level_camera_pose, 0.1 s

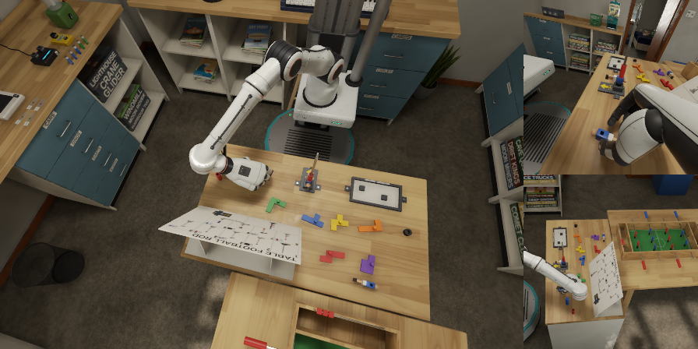R -58 919 427, 18 91 37, 92 -2 -40, 18, tips 21 40 176, 21 95 178, 9 62 105, -14 57 94, -31 55 85. Base. Camera 958, -5 91 40, 100 6 0
R485730357518591537592498460018t500500500i500500500m500500500r500500500l500500500 B500500500

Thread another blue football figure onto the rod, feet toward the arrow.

R486732358518591537592498461013t500502500i500496500
